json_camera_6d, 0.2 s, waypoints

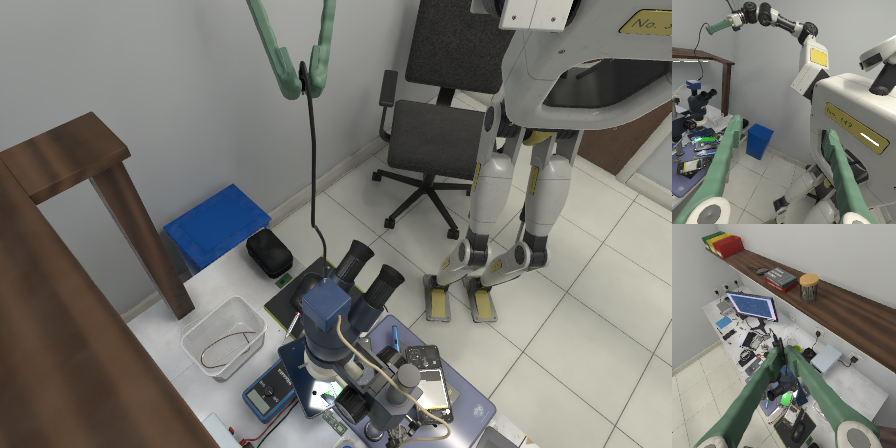R -30 -129 385, 12 99 2, -98 12 -15, 4. L 670 -143 555, -86 -33 38, 48 -76 44, 124. Camera 960, 5 -59 -81
{"right": {"position": [-0.030, -0.129, 0.385], "rotation": [0.152, 0.003, -0.988, -0.981, 0.121, -0.150], "gripper": 0.004}, "left": {"position": [0.670, -0.143, 0.555], "rotation": [-0.147, -0.563, -0.814, 0.485, -0.758, 0.437], "gripper": 0.124}}

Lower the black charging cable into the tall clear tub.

{"right": {"position": [-0.030, -0.129, 0.385], "rotation": [0.152, 0.003, -0.988, -0.981, 0.121, -0.150], "gripper": 0.000}, "left": {"position": [0.670, -0.143, 0.555], "rotation": [-0.147, -0.563, -0.814, 0.485, -0.758, 0.437], "gripper": 0.124}}
